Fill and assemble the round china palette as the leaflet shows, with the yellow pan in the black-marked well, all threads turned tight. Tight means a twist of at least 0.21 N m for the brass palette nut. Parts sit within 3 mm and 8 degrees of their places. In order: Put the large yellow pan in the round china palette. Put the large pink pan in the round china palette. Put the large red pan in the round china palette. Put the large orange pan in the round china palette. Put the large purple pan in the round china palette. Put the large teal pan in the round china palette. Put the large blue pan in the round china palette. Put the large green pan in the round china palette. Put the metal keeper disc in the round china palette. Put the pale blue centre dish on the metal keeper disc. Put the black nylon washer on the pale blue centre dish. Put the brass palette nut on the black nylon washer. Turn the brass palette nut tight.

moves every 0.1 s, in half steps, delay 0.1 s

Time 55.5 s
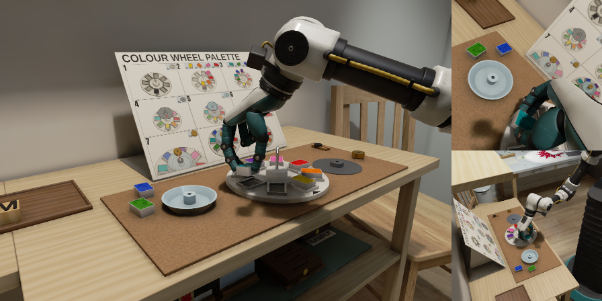C517 R509548385503599485425512565023t515527624i524565625m507565625r490543558l478541552e593517335

R506512518496534499500t501511497m500494498
R503506505498516500500t501510498i499494499m500495499
Rt501509498i499495499m500496499
R500496498502500498500t501508499i499496499
Rt501506499m500497499
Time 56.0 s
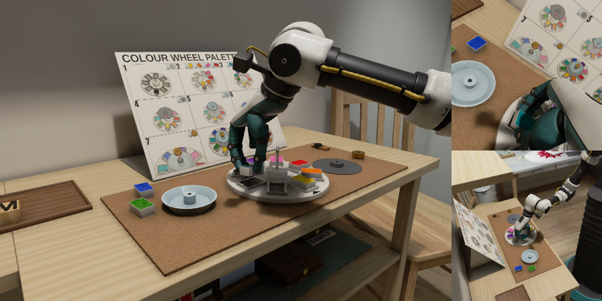C517 R511550389500598483440514579024t515526624i524565626m506565625r490543556l478542551e591517335

Rt500505499i500497499r500500501l501499501
Rt500504499i500498499m500498499r500499503l501499502
R498502500t500503500i500499500m500499500r500499504l501498503
R498512502503502497500r500499504l501499503
R498516502t501506499i500498500m500498499
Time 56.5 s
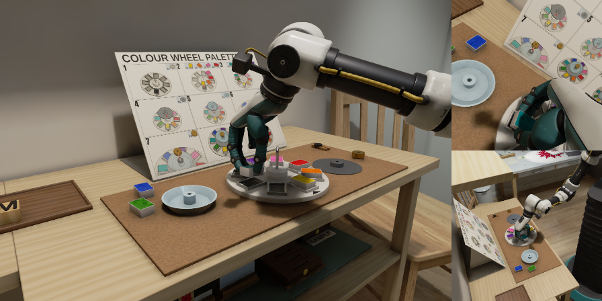C517 R511551389501599483440514579026t515525625i524565625m507566626r490542560l479540554e591517335

R498514500t501504499
R498508500502500498500l500500501
R500506498t500502499m500499499
R500502500i499499500r500499501l500499501
R501500504502500500500r500499502l500499501
